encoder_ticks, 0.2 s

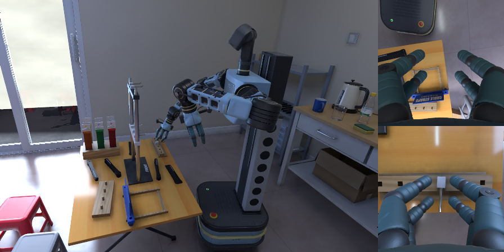R joints 41 65 -81 90 -128 29 -63, 489 -342 536, 45 12 -88, 26 -96 0, 25, tips 19 -20 131, 19 20 131, -19 20 131, -19 -20 131. L joints 140 79 -131 125 115 -104 -39, 308 309 870, -30 -3 -95, -12 99 0, 46, tips 19 31 131, 19 -31 131, -19 -31 131, -19 31 131. Torso joints 529. Base. Camera 438 1155 1303, -10 -91 -40, -99 8 6
2513,2787,1130,3077,587,2382,1334,25,19,-20,131,19,20,131,-19,20,131,-19,-20,131,3645,2951,560,3467,3362,865,1607,46,19,31,131,19,-31,131,-19,-31,131,-19,31,131,529,0,0,2048

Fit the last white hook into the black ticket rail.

2504,2778,1132,3066,568,2373,1351,25,19,-21,131,19,20,131,-19,20,131,-19,-20,131,3645,2951,560,3467,3362,865,1607,46,19,31,131,19,-31,131,-19,-32,131,-19,31,131,529,0,0,2048
